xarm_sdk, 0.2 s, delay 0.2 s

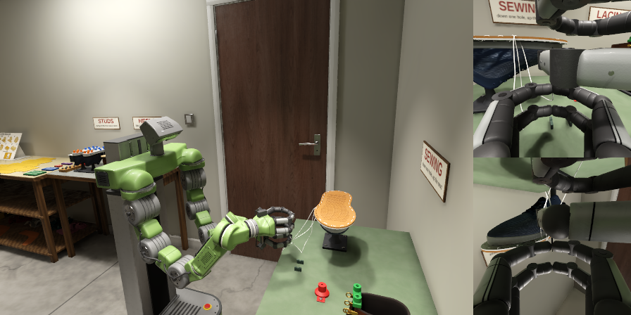R 669 -98 979, 64 77 0, -77 64 0, 0, tips 18 -8 131, 18 8 131, -18 7 132, -18 -8 131. L 672 -101 900, 99 -12 0, -12 -99 -2, 0, tips 19 6 130, 18 -6 130, -18 -6 130, -18 6 130. Base. Camera 890 -1037 1444, -40 89 -24, 92 40 -5
right.set_servo_cartesian([669.4, -98.3, 979.2, 93.7, 89.8, 143.7])
right.set_gripper_position(0)
right.move_thumb(18.4, -7.6, 130.5)
right.move_index(18.4, 7.6, 130.9)
right.move_middle(-18.4, 7.4, 131.6)
right.move_ring(-18.4, -7.8, 131.3)
left.set_servo_cartesian([671.7, -101.1, 900.1, -105.9, -89.1, -81.2])
left.set_gripper_position(0)
left.move_thumb(18.9, 5.9, 130.0)
left.move_index(18.4, -6.5, 130.1)
left.move_middle(-18.4, -5.8, 129.9)
left.move_ring(-18.4, 6.3, 129.8)
base.move(0.0, 0.0, 0.0)

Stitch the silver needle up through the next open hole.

right.set_servo_cartesian([669.4, -98.2, 979.2, 96.1, 89.8, 146.1])
right.set_gripper_position(84)
right.move_thumb(18.4, -13.7, 130.5)
right.move_index(18.4, 14.6, 130.9)
right.move_middle(-18.4, 14.4, 130.6)
right.move_ring(-18.4, -13.8, 130.3)
left.move_thumb(18.9, 3.5, 128.6)
left.move_index(18.4, -1.9, 127.3)
left.move_middle(-18.4, -1.2, 127.5)
left.move_ring(-18.4, 2.1, 127.1)
